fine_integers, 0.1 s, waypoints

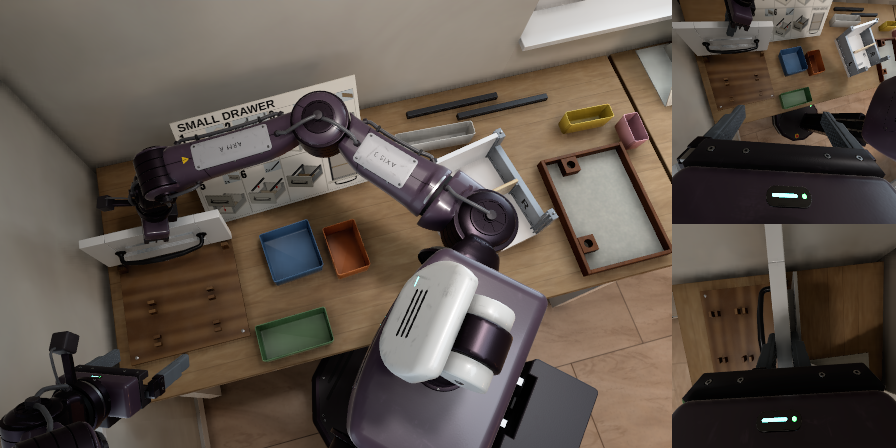R 664 -15 182, 25 23 -94, 67 -75 0, 19. L 432 192 438, -1 -54 -84, -89 -38 26, 110. Base. Camera 154 120 1261, 15 -29 -94, -88 -47 1
66401,-1479,18245,-27843,-10632,-4870,1889,43222,19197,43753,22331,-13737,3855,11000,0,0,0

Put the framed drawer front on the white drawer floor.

66382,-1464,19161,-27807,-10639,-4969,0,43264,19191,43719,22312,-13732,3949,11000,-40,-48,-5
